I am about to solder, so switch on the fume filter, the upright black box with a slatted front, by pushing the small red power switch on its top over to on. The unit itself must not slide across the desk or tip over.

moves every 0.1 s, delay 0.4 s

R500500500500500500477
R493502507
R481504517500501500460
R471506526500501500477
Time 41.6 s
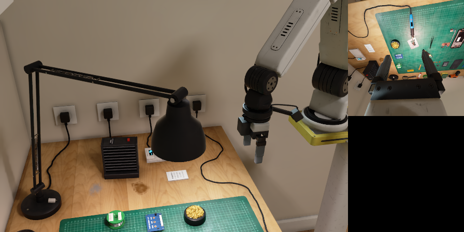C529 R548634437500600500519500402068

R465508532500501500473
R462509535500501500500
R461510535500502500500
R461510535
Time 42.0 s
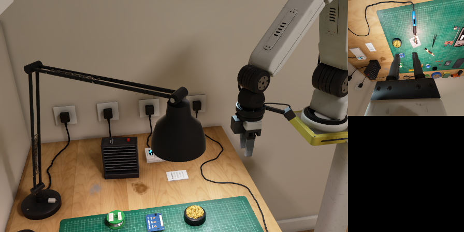C529 R541635443500600500518500402023

R461510535
R461510535501501501500
R462511535501502501500
R462511535500502500500
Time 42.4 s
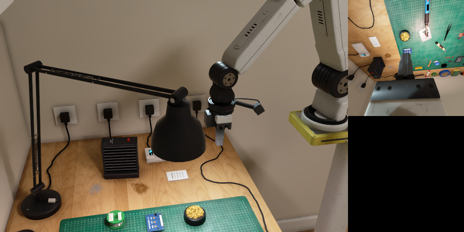C529 R525639458501600499516499401000

R462511535500502500500
R461512535
R461513535500501501500
R462513535500502500500
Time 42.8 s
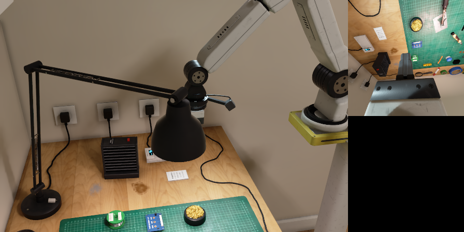C529 R509644472500600500514500401000

R462513535
R461513535
R461513535501501501500
R462514535500502501500
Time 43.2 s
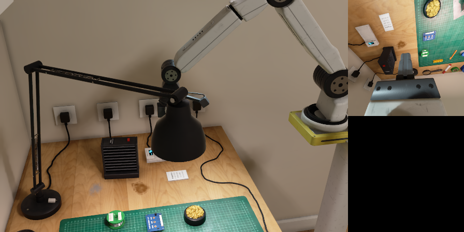C529 R493649487500600499511499401000

R462515535500502501500
R466514531
R472511526500501500500
R481507517
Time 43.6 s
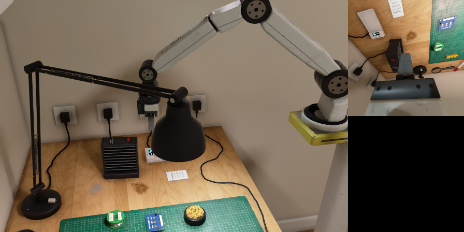C529 R476654501500600500510500400000

hold
hold
hold
R499515501
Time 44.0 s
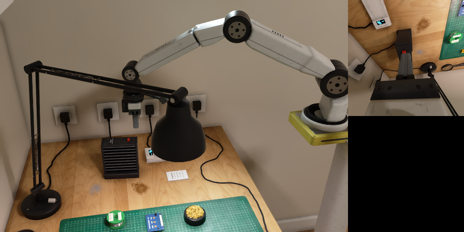C529 R464659512500600499508499400000

R497529502
R498531502
R499522501
R499514500
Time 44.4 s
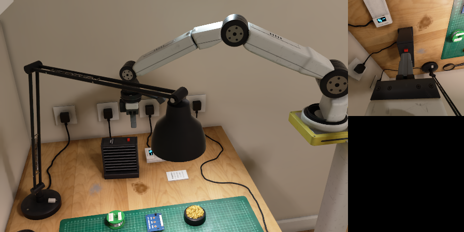C529 R464661512500600500508500400000

R498509500
R496504500
R494502500
R493500499
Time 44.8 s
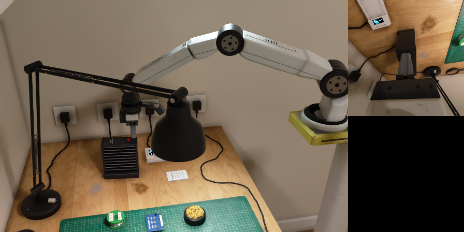C529 R463671513500600500508500400000

R494500499
R495500499
R497500500
hold
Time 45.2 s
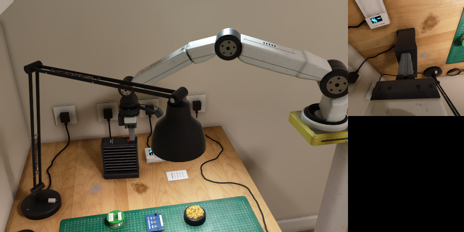C529 R461672513500600500508500400000

hold
R502497500
R504492500501500500524
R507482501
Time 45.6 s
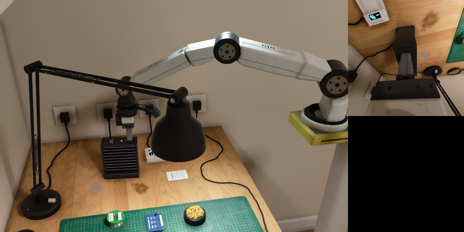C529 R459672513500600500508500400000

R509472501500500500540
R512463501500500500524
R515459501500500500525
R515462501
R513469501
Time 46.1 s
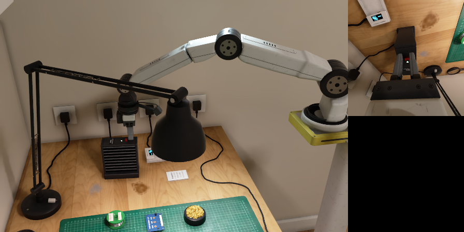C529 R462667513500600500508500400034

R507483500
R502494500
hold
R500500500
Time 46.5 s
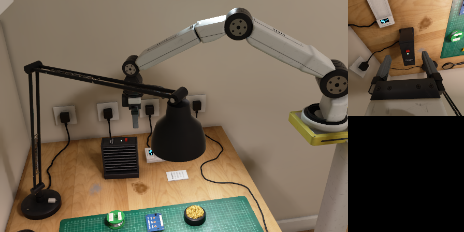C529 R467652513500600500508500400068

hold
hold
hold
hold
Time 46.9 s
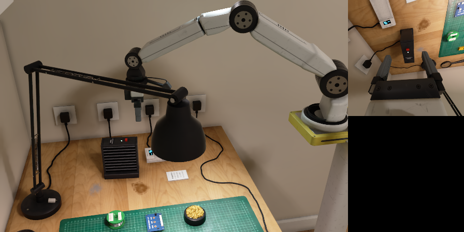C529 R468649513500600500508500400068

hold
hold
hold
hold
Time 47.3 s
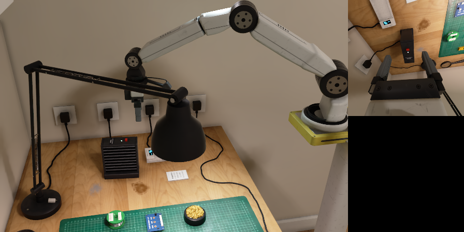C529 R469649513500600500508500400068

hold
hold
hold
hold
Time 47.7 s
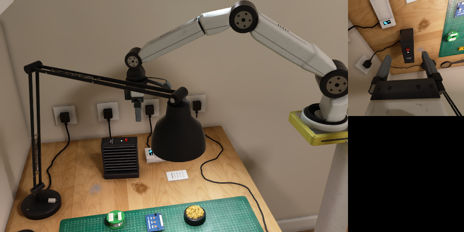C529 R468649513500600500508500400068

done
